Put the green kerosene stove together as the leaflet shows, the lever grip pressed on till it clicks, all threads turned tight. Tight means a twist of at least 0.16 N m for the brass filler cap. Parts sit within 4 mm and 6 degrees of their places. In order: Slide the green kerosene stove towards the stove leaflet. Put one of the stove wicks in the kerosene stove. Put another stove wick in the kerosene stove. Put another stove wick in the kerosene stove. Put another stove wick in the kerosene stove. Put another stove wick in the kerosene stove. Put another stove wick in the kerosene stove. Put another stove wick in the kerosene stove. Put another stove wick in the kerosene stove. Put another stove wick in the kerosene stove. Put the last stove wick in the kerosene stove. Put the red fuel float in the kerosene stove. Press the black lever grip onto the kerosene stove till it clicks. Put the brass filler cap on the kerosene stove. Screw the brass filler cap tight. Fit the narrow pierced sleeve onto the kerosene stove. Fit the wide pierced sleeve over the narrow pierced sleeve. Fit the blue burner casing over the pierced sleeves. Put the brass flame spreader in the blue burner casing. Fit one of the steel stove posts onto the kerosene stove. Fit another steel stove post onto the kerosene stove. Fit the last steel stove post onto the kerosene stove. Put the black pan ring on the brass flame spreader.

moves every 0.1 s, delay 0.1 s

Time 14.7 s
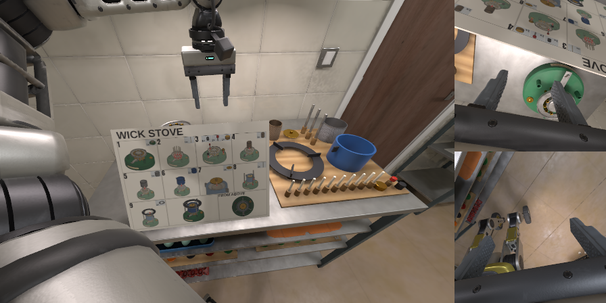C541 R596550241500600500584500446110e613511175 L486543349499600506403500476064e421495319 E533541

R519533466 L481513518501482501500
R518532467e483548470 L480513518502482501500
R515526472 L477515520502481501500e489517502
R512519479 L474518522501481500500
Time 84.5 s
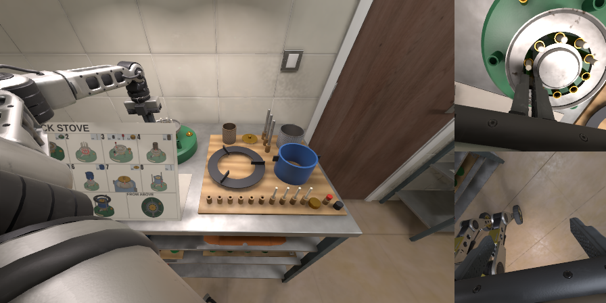C541 R606568222500600500584500446110e604541156 L420586386500600502599500513006e401526316 E533541

hold
hold
L500493500
L500483500
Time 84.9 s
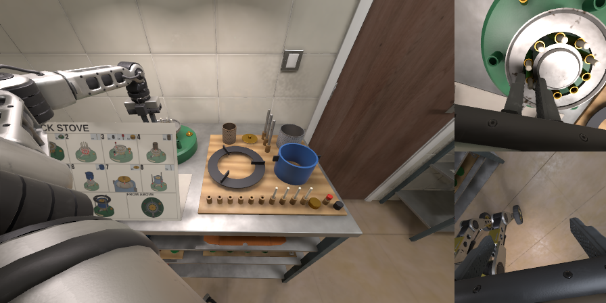C541 R606568222500600500584500446110e604541156 L420586386500600502599500513017e401526316 E533541

L509475498
L524474493
L537481489
L545493486
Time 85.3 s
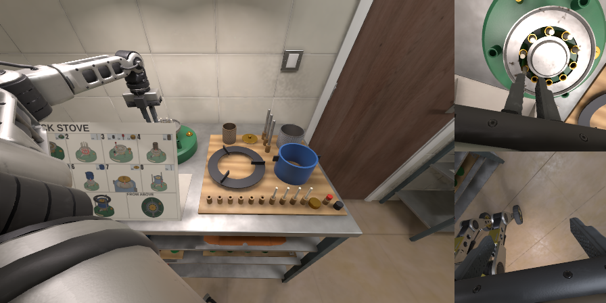C541 R606567222500600500584500446110e604541156 L424577385500600502599500513017e401525315 E533541

L549502484e508494507
L550506483e509493507
L549506483500500500505
L548506482499500500500
